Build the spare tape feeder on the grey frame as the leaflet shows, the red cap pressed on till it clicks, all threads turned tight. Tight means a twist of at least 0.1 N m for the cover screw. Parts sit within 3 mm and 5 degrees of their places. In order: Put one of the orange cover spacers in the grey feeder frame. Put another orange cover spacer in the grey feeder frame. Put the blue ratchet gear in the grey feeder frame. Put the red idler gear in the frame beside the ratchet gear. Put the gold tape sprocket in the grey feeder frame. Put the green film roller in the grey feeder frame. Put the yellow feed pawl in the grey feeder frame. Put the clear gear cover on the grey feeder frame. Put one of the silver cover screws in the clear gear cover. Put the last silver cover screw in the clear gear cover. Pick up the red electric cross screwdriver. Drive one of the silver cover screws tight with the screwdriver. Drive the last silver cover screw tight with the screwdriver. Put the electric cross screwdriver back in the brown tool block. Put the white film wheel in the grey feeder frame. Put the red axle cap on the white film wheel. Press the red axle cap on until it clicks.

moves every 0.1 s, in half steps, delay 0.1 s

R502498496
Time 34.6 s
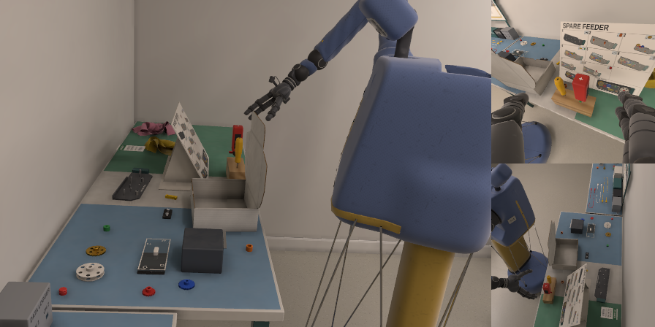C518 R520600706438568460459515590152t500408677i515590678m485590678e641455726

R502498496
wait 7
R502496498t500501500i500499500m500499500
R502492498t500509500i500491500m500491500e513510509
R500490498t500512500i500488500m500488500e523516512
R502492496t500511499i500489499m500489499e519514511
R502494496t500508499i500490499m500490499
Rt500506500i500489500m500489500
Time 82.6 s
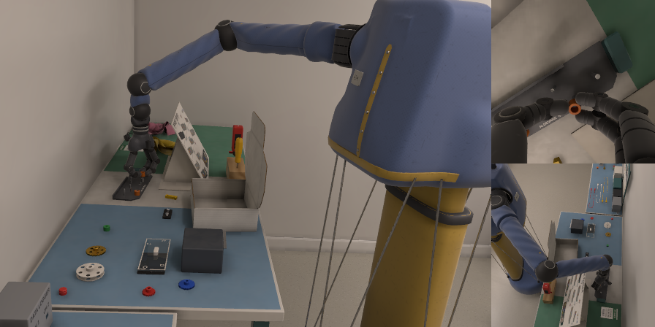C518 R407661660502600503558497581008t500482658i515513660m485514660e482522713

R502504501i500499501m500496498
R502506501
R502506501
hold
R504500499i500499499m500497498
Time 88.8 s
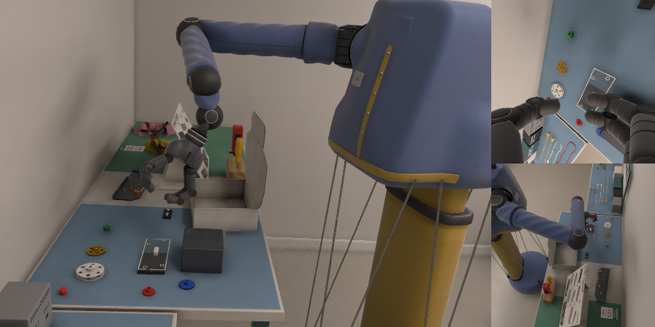C518 R447626532455585472580552530040t500468659i515531660m485530660e453522654

R555522406510512465500
R554538410512512466500e490498375
R552552417515512468500e495488371
R550560420517512469500e501508372
R550572428518512471500e509540378
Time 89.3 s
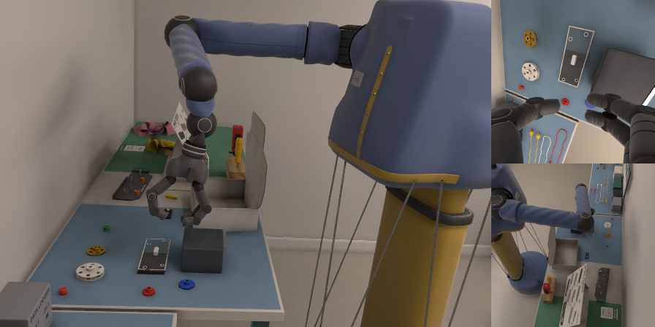C518 R461634508481597483594523524040t500468659i515531660m485530660e449521620

R546578435519512475500e515528377
R535572448518510479500e517520395
R527562460515508484500e517532420
R518550479e511534454
R508536492501502498500e506530482
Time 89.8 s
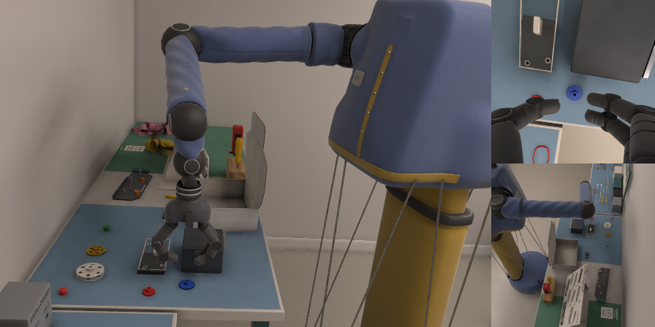C518 R472655493503600501599497516040t500468659i515531660m485530660e453529589

R501520498e502516493
R502512500500500500500e502516500
R504506499e501510498
hold
hold
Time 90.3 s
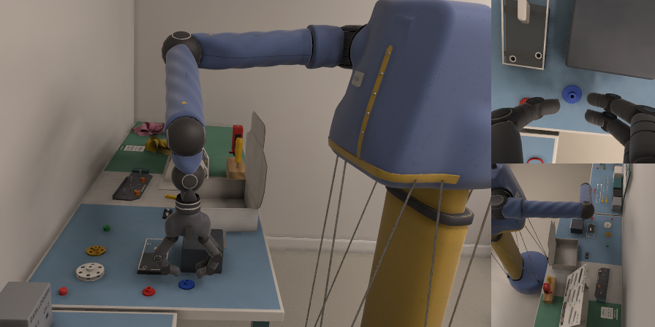C518 R472660492503600501599497516040t500468659i515531660m485530660e453532588

hold
R500502500
R499510502
R499520504
R499524504
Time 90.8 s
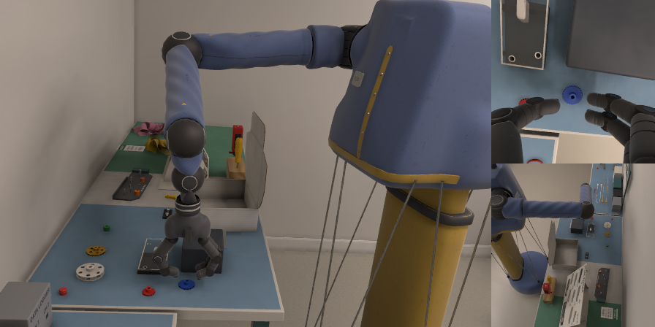C518 R472661493503600501599497516040t500468659i515531660m485530660e453534588

R499526502
R500524500
R504518499
R504512499
hold
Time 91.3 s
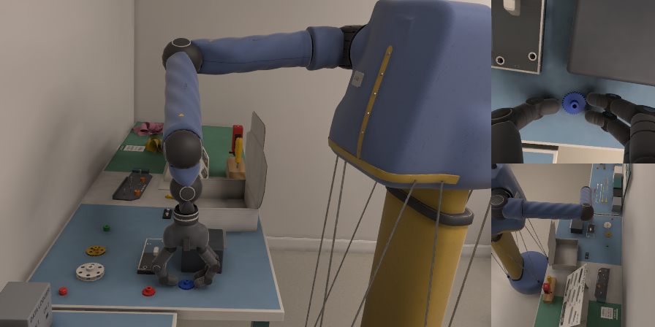C518 R471668493503600501599497516040t500468659i515531660m485530660e454537588

hold
Rt500507500i500495500m500496500
Rt500508500m500495500
Rt500506500i500495500m500495500
Ri500495500m500495500
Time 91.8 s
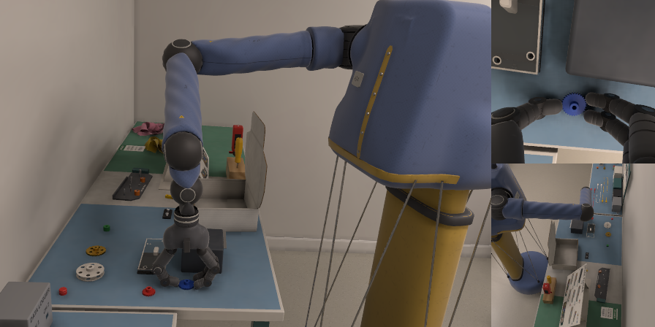C518 R471668494503600501599497516029t500474659i515527660m485527660e454538588

Rt500498500i500495500m500498500
Rt500497500i500499500
Rt500500499i500499499m500499499
Ri500499499m500498499
Rt500503499i500497499m500497499
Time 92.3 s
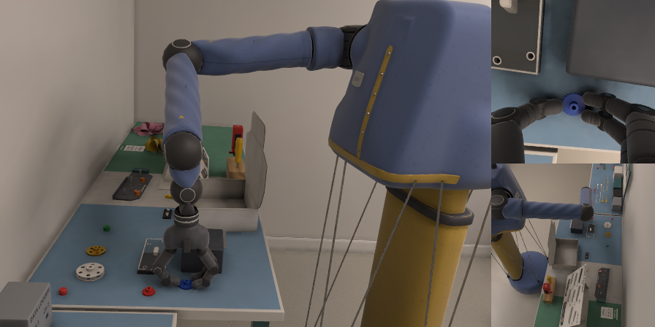C518 R471668494503600501599497516028t500473658i515524660m485524660e454538588

Rt500503499i500497499
Rm500497499
hold
Rt500504499i500497499
hold
Rm500496499
R502500500
Ri500496498
R504502499
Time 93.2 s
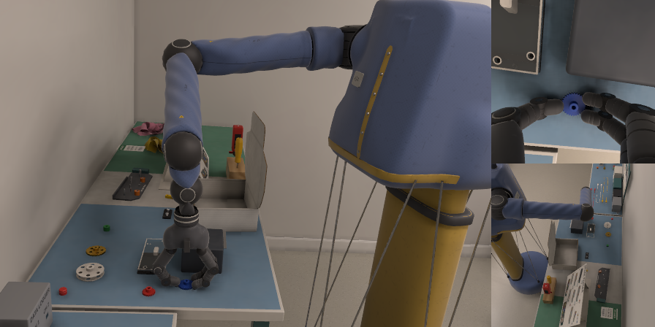C518 R471668493503600501599497516027t500474658i515524660m485524660e454538588

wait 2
R502496500
R502488500
R500474498
R497458497
R487440499
